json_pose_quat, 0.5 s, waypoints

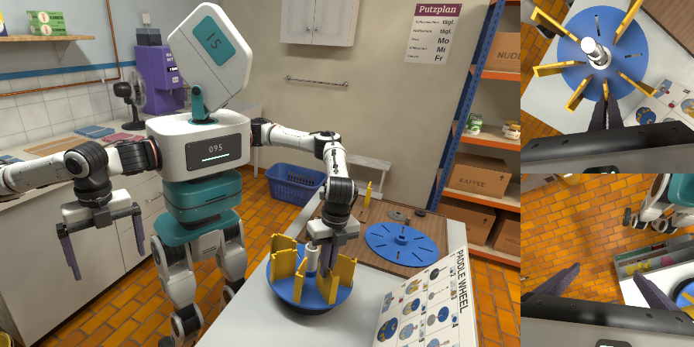R 328 -383 260, 0 0 -100, 0 100 0, 128. L 575 100 160, 0 0 -100, 33 94 0, 5. Base. Camera 974 -443 768, -72 54 -44, 59 80 3
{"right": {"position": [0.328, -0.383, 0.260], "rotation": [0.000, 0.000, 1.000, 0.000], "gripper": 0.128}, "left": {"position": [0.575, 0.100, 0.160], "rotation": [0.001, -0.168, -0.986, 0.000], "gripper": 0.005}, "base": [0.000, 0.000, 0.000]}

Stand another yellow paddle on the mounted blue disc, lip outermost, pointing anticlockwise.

{"left": {"position": [0.575, 0.100, 0.159], "rotation": [0.001, -0.172, -0.985, 0.000], "gripper": 0.023}}
